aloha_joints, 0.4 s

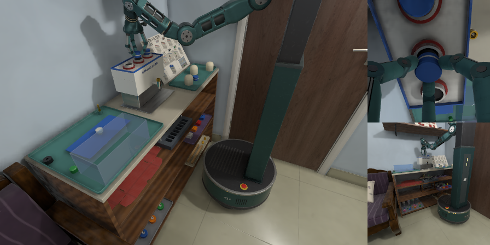R joints -30 59 70 -38 -107 -133, 597 229 1053, -1 0 -100, -81 59 0, 32, tips 0 -24 152, 20 12 152, -21 12 152. Torso joints 655. Base. Camera -75 1032 1362, 36 -71 -61, -90 -44 -2
[-0.531, 1.034, 1.229, -0.664, -1.870, -2.319, 0.21, 0.000, -0.024, 0.152, 0.020, 0.012, 0.152, -0.021, 0.012, 0.152, 0.655, 0.000, 0.000, 0.000]

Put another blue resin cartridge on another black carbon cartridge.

[-0.529, 1.026, 1.235, -0.660, -1.865, -2.317, 0.12, 0.000, -0.013, 0.147, 0.005, 0.004, 0.145, -0.005, 0.003, 0.144, 0.655, 0.000, 0.000, 0.000]
